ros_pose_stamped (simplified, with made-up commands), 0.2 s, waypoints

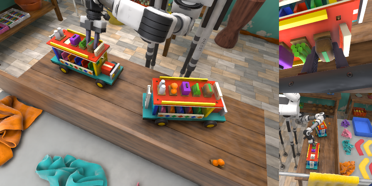R 463 -391 216, 43 -4 -90, 10 100 0, 31. Base. Camera 997 -8 721, -56 -12 -82, -30 95 6
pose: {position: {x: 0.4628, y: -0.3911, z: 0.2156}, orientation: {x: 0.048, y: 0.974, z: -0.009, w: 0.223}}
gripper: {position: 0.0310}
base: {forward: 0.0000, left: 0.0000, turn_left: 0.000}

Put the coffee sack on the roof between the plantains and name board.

pose: {position: {x: 0.4630, y: -0.3910, z: 0.2081}, orientation: {x: 0.045, y: 0.973, z: -0.012, w: 0.224}}
gripper: {position: 0.0004}
base: {forward: 0.0000, left: 0.0003, turn_left: 0.000}
